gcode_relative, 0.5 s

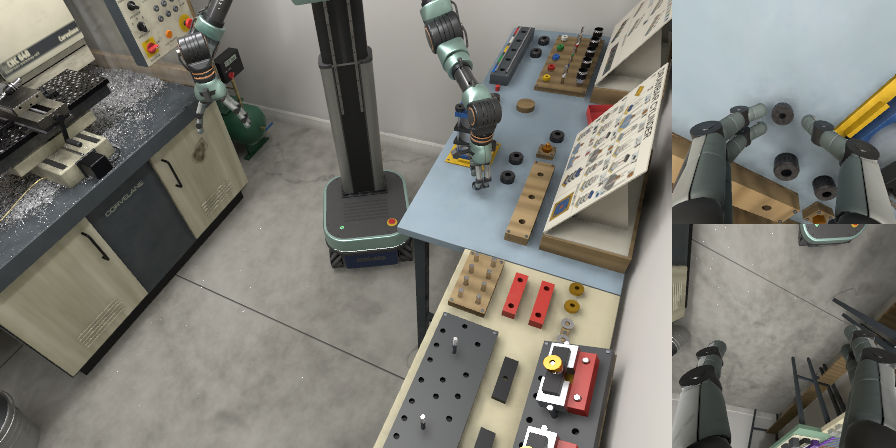R 438 -361 1097, 12 2 -99, 0 100 2, 126, tips 0 -75 146, 12 74 147, -12 74 147. L 563 371 879, -1 0 -100, -100 -9 1, 38, tips 0 28 145, 12 -27 146, -12 -27 147. Base. Camera 1573 85 1866, -67 -11 -74, 1 99 -15

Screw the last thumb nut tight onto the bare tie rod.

T2 G91 G1 X-0.3 Y-0.3 Z-16.5 A-0.3 B-0.2 C-0.5 S37.9
